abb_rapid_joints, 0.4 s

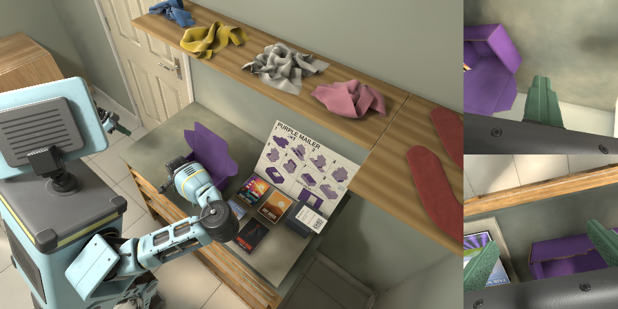R joints 134 37 -112 122 101 -74 79, 401 -144 980, -1 -1 -100, -1 100 -1, 108. L joints 66 76 -31 131 89 -68 24, 440 276 1047, 42 -45 -79, 49 85 -22, 0. Torso joints 440. Base. Camera 81 -674 2015, 47 40 -79, 65 -76 1
T_ROB_R: MoveAbsJ [134.5,37.1,-112.4,121.6,100.8,-74.1,79.0], vmax, fine, tool0;
T_ROB_R: g_MoveTo 108.5;
T_ROB_L: MoveAbsJ [65.8,76.3,-30.8,130.8,89.1,-68.3,23.6], vmax, fine, tool0;
T_ROB_L: g_MoveTo 0.0;
Set_torso [440.1];
Set_base [0.0,0.0,0.0];

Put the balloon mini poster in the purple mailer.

T_ROB_R: MoveAbsJ [134.5,37.2,-112.4,121.7,100.7,-74.0,78.9], vmax, fine, tool0;
T_ROB_L: MoveAbsJ [66.0,76.3,-30.7,130.9,89.1,-68.5,23.7], vmax, fine, tool0;
Set_base [21.2,-63.9,-0.1];
